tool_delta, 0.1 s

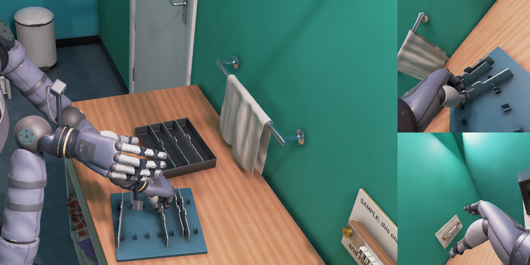R -48 691 858, 85 33 41, 51 -29 -81, 96, tips 15 -12 123, 21 106 124, 4 106 125, -13 107 122, -28 104 102. L -13 1172 1180, 6 98 20, -94 12 -31, 0, tips 15 -39 125, 16 -53 126, 7 -44 75, -10 -40 66, -21 -39 59. Base. Camera 1227, 5 60 80, 100 -8 0

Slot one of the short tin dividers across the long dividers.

R500500500 Lt501490496i502511496m500500497r500500497l501500497 B500500500
